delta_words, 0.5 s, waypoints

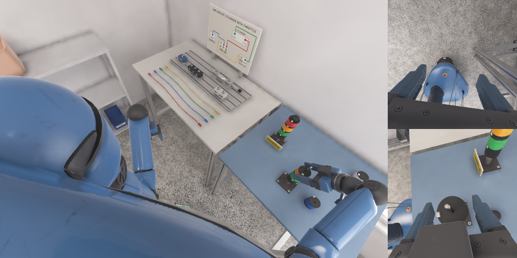R 465 711 244, -40 73 55, 81 0 59, 74. L -214 735 409, 0 100 3, 95 -1 31, 94. Base. Camera 866, 0 84 54, 100 0 0

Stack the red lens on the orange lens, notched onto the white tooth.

R right 52 up 19 near 71 tipaway 0 L right 0 B500500500
